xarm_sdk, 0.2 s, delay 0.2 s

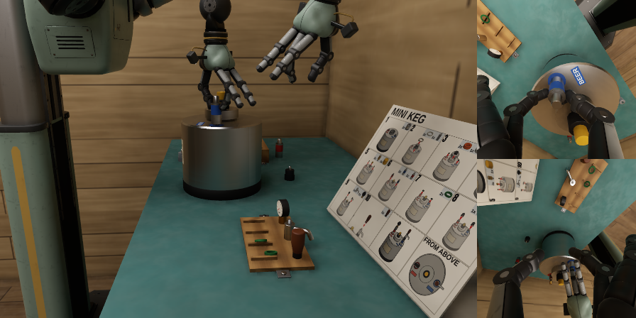R 549 -233 340, -17 27 -95, -85 -53 0, 39, tips 0 -29 145, 23 102 129, 0 27 147, -23 100 131. L 369 -53 257, 0 -1 -100, -69 72 0, 23, tips 0 22 145, 23 -101 130, 0 -19 146, -23 -102 130. Base. Camera 355 -1030 388, 7 96 -28, 100 -7 0
right.set_servo_cartesian([548.7, -233.3, 340.3, 179.9, 18.4, -58.3])
right.set_gripper_position(260)
right.move_thumb(0.0, -28.9, 145.0)
right.move_index(23.0, 102.1, 129.2)
right.move_middle(0.0, 27.4, 146.6)
right.move_ring(-23.0, 100.2, 131.4)
left.set_servo_cartesian([369.0, -52.9, 256.5, -179.8, -0.2, -136.2])
left.set_gripper_position(152)
left.move_thumb(0.0, 21.6, 144.9)
left.move_index(23.0, -100.9, 130.5)
left.move_middle(0.0, -18.7, 146.3)
left.move_ring(-23.0, -101.6, 130.0)
base.move(0.0, 0.0, 0.0)

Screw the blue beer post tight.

right.set_servo_cartesian([548.7, -233.1, 340.5, 179.8, 18.3, -58.3])
right.set_gripper_position(259)
right.move_thumb(0.0, -29.4, 144.9)
right.move_index(23.0, 101.9, 129.7)
right.move_middle(0.0, 27.3, 146.7)
right.move_ring(-23.0, 103.3, 128.3)
left.set_servo_cartesian([368.2, -53.4, 256.4, -179.6, 0.1, -184.2])
left.set_gripper_position(37)
left.move_thumb(0.0, -3.8, 133.2)
left.move_index(23.0, -91.1, 138.3)
left.move_middle(0.0, 16.2, 126.9)
left.move_ring(-23.0, -90.9, 138.4)
base.move(-0.1, -0.1, 0.0)
